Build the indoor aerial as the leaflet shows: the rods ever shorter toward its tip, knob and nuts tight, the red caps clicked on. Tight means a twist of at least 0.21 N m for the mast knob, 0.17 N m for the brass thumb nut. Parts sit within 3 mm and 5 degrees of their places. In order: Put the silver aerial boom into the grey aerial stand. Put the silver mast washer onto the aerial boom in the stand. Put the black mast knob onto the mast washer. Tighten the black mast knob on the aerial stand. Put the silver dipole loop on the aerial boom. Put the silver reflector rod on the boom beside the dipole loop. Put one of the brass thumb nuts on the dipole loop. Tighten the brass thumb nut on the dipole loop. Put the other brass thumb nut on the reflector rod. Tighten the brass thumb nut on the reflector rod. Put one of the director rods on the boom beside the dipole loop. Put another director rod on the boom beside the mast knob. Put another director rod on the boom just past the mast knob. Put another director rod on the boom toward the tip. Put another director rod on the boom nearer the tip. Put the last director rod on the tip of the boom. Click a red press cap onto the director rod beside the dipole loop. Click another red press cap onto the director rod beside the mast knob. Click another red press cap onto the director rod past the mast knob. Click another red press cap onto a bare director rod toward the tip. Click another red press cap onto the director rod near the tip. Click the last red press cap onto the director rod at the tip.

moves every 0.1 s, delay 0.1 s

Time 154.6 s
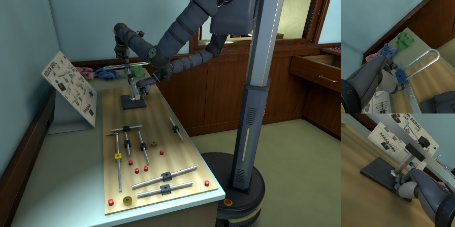C528 R454629536466593489410465475000t534567599i520542563m505540564r490537558l478537555e559573585 L435589566502600501528500404025t516481625i515427625m506455563r489457556l478459551e486558481

Rt498491506 L498507500
L498507500
L498506500
Rt499492507 L498506500
hold
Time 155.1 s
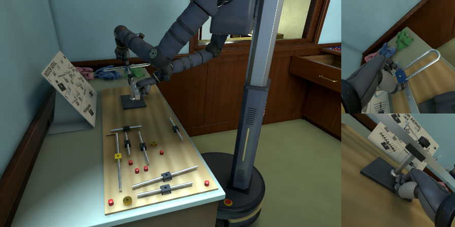C528 R454629536466594489410465475000t534567598i520542563m505540564r490537558l478537555e559573585 L435591566502600501528500404025t515481625i515427625m506455563r489457556l478459551e487559481

hold
hold
Lt501492499i501508499
Rt499493507 Lt501500500i500501500
Lt500502500i500499500
Lt500503500i500497500
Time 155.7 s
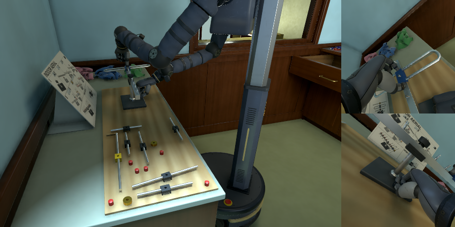C528 R454629536466594489410465475000t534567598i520542563m505540564r490537558l478537555e559573585 L435592566502600501528500404027t515483625i515426626m506455563r489457556l478459551e487559481

Lt500503500i500496500
Lt500506500i500493500m500501503r500501502l500501502
Lm500501506r501503503l501503503
Lt500503500i500497500m500500506r500502506l501502505
Lm500500506r500501504
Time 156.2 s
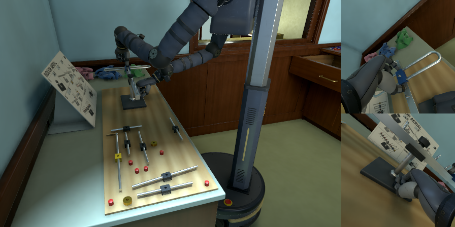C528 R454629536466594489410465475000t534568598i520542563m505540564r490537558l478537555e559573585 L435592566502600501528500404036t515488625i515419626m506456567r490459558l478461553e487559481

Lt500499500m500500505
L498502500m500500504r500500502l500500502
Lr500500502
Lr500500502l500500502
Lm500500501r500500502l501500502
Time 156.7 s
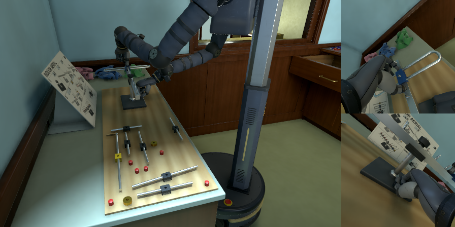C528 R454629536466594489410465475000t534568598i520542563m505540564r490537558l478537554e559573585 L435592566502600501528500404036t515488625i515419626m506456573r490460563l478461558e487559481

Lt500499499r500500502
Lr500500502
hold
Lt500501500
L498501500t500497501i500502500
L497493497t500495501i500505500
